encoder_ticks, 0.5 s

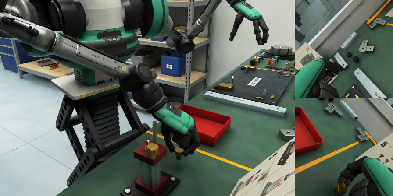R joints 111 37 -129 121 47 -37 71, 421 -31 55, 0 1 -100, 79 61 0, 18, tips 15 31 124, 24 63 125, 6 65 125, -10 43 56, -22 42 51. L joints -15 52 61 130 74 -103 6, 315 447 258, 1 0 -100, -100 0 -1, 96, tips 15 12 123, 21 -106 124, 4 -106 125, -12 -107 122, -28 -104 102. Torso joints 319. Base. Camera 777 -443 435, -69 60 -40, 66 75 -2
3308,2470,586,3422,2586,1625,2851,18,15,31,124,24,63,125,6,65,125,-10,43,56,-22,42,51,1880,2643,2738,3530,2887,881,2115,96,15,12,123,21,-106,124,4,-106,125,-12,-107,122,-28,-104,102,319,0,0,2048

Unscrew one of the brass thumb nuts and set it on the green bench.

3221,2434,632,3426,2482,1436,3091,3,15,39,122,23,60,124,6,59,123,-10,43,56,-22,42,51,1883,2646,2740,3530,2891,878,2118,96,15,12,123,21,-106,124,4,-106,125,-12,-107,122,-28,-104,102,317,0,0,2048
